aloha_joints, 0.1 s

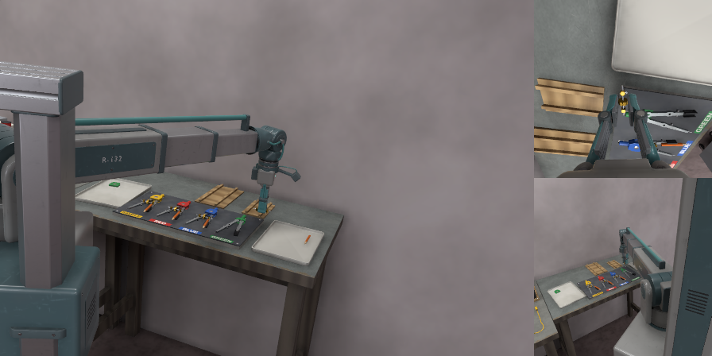R joints 48 88 148 148 0 -87 56, 558 -561 59, 0 -1 -100, -97 24 0, 15. Torso joints 606. Base. Camera -797 -334 607, 94 -16 -31, -12 -98 13
[0.834, 1.531, 0.148, 0.148, -0.003, -1.524, 0.982, 0.15, 0.606, 0.000, 0.000, 0.000]

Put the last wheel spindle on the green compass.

[0.827, 1.528, 0.116, 0.116, -0.005, -1.529, 1.103, 0.10, 0.606, 0.000, 0.000, 0.000]
